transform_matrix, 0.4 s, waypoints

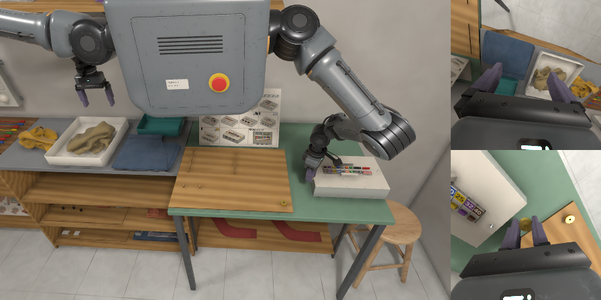R 129 -417 102, 0 1 -100, -81 59 1, 26. L 310 436 378, 0 0 -100, 0 100 0, 94. Base. Camera -668 -65 926, 77 0 -64, -2 -100 -3
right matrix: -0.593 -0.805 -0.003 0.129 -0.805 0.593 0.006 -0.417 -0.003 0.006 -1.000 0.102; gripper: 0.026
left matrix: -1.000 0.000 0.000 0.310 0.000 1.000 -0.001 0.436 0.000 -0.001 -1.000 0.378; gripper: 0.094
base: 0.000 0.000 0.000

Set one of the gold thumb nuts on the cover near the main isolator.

right matrix: 0.007 -1.000 -0.002 0.142 -1.000 -0.007 -0.001 -0.512 0.001 0.002 -1.000 0.110; gripper: 0.000
left matrix: -1.000 0.000 0.000 0.310 0.000 1.000 0.000 0.436 0.000 0.000 -1.000 0.378
